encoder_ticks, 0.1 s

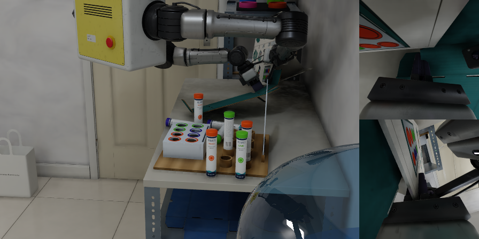R joints 89 53 -115 97 -120 -9 34, 628 -214 1062, 63 71 -31, -70 70 16, 4. L joints 54 -9 -69 65 44 -61 13, 550 -224 940, 27 -49 -83, -81 -59 9, 0. Torso joints 420. Base. Camera -1097 -1389 1528, 67 66 -34, 70 -71 0
3060,2656,734,3146,684,1947,2437,4,2661,1944,1267,2787,2549,1349,2193,0,420,0,0,2048

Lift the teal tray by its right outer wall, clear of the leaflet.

3024,2645,793,3139,704,2001,2402,0,2654,1930,1262,2785,2561,1347,2191,0,420,0,0,2048
